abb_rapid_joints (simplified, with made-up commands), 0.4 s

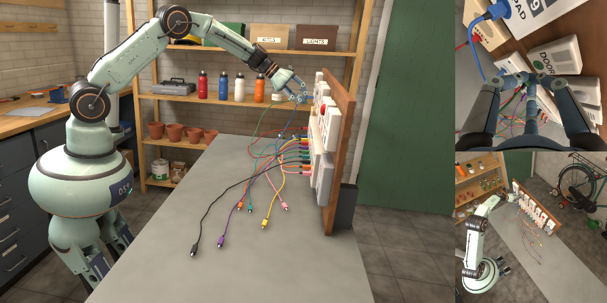R joints -40 38 72 114 -39 -37, 659 373 245, 80 -3 -60, 28 -87 41, 5, tips 0 -13 145, 3 2 144, -12 8 145. Torso joints 291. Base. Camera 621 -855 477, -19 91 -36, 98 22 3
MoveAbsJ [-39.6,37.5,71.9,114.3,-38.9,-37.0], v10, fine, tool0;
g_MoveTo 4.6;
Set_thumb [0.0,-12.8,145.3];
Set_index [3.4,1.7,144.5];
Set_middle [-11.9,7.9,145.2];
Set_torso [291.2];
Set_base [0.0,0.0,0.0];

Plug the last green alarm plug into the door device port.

MoveAbsJ [-38.8,39.1,70.9,109.0,-37.5,-33.0], v60, fine, tool0;
g_MoveTo 0.0;
Set_thumb [0.0,-7.8,143.1];
Set_index [3.1,0.7,143.7];
Set_middle [-7.1,2.2,141.7];
Set_base [0.1,0.0,0.0];
